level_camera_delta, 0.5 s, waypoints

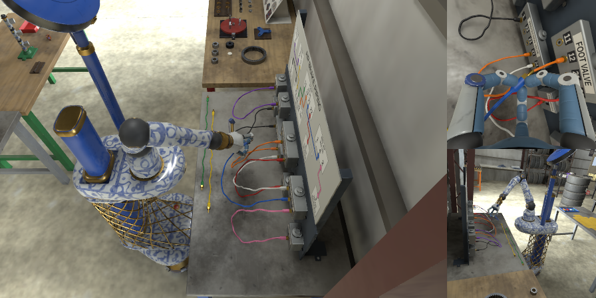R 75 1084 822, 58 69 45, 72 -17 -67, 12, tips 0 -15 132, 13 7 129, -11 7 133. Base. Camera 1305, -2 81 59, 100 3 0

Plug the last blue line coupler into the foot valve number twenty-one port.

R554485473515546513488t500506497i500500501m507492493 B500500500
